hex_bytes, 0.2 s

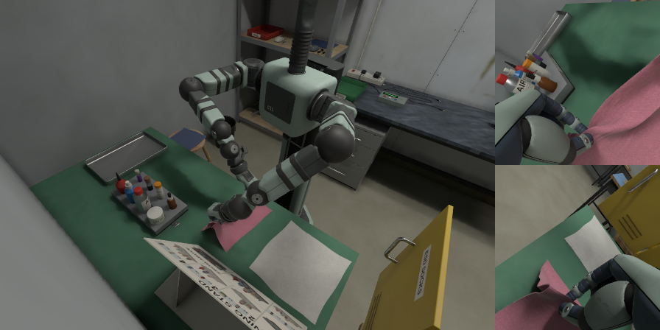R 44 720 604, 0 100 0, 78 0 -62, 0, tips 13 31 103, 15 44 104, 5 38 53, -9 36 47. L -64 721 476, 1 100 -1, 79 -1 -61, 0, tips 13 -37 102, 13 -50 104, 5 -38 52, -8 -36 47. Base. Camera 801, 3 68 73, 100 -4 0

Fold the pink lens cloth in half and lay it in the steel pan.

8067FB640800800800FFF8008008008008008008008008008008008007FD805639800800800FFF800800800800800800800800800800800800800800800
